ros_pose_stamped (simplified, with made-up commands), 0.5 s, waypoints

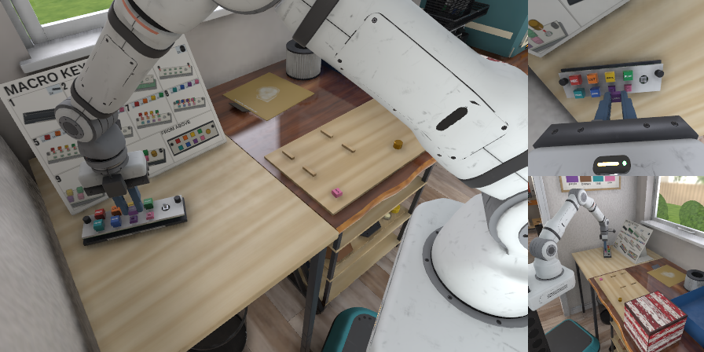R 671 122 68, 0 0 -100, -71 -71 0, 17. Base. Camera 202 366 577, 37 -61 -70, -87 -49 -4
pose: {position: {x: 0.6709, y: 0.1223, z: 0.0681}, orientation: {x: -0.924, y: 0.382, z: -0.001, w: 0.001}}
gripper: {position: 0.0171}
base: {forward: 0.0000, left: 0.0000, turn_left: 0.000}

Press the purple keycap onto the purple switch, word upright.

pose: {position: {x: 0.6773, y: 0.1279, z: 0.0612}, orientation: {x: -0.924, y: 0.382, z: -0.002, w: 0.002}}
gripper: {position: 0.0000}
base: {forward: 0.0001, left: -0.0001, turn_left: 0.000}
